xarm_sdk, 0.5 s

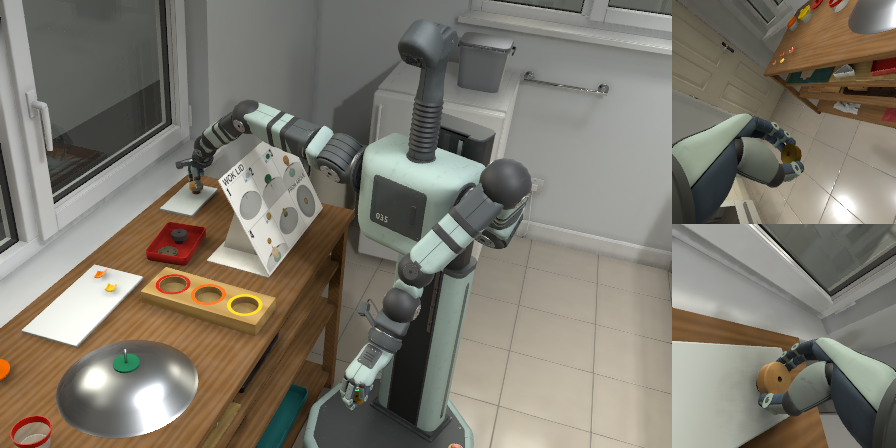R 17 -828 38, 0 1 -100, -46 -89 -1, 39, tips 13 11 104, 20 63 105, 5 63 106, -8 34 52. L 518 196 157, -1 1 -100, -100 3 1, 20, tips 12 -22 104, 21 -54 106, 5 -55 105, -9 -36 47. Base. Camera 1355 729 1131, -69 -51 -51, -62 78 7
right.set_servo_cartesian([17.1, -828.4, 38.4, -179.5, 0.3, -27.3])
right.set_gripper_position(416)
right.move_thumb(12.8, 11.0, 104.4)
right.move_index(19.9, 63.2, 105.2)
right.move_middle(4.9, 63.0, 105.5)
right.move_ring(-8.3, 34.0, 51.6)
left.set_servo_cartesian([518.0, 196.3, 157.1, 179.6, 0.5, -91.7])
left.set_gripper_position(211)
left.move_thumb(12.5, -22.4, 104.0)
left.move_index(20.6, -54.5, 105.9)
left.move_middle(5.2, -55.5, 105.1)
left.move_ring(-8.6, -36.5, 47.2)
base.move(0.0, 0.0, 0.0)

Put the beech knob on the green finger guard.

right.set_servo_cartesian([17.5, -828.7, 61.3, -179.5, 0.3, -27.3])
right.set_gripper_position(262)
right.move_thumb(13.5, 22.5, 102.9)
right.move_index(19.4, 57.6, 104.4)
right.move_middle(4.9, 58.0, 103.5)
right.move_ring(-8.3, 34.0, 48.9)
left.set_servo_cartesian([518.0, 196.3, 157.2, 179.6, 0.4, -91.7])
left.set_gripper_position(57)
left.move_thumb(13.4, -32.1, 101.3)
left.move_index(19.5, -48.7, 104.5)
left.move_middle(5.3, -50.5, 103.2)
left.move_ring(-8.6, -36.6, 47.2)
base.move(0.1, 0.0, 0.0)
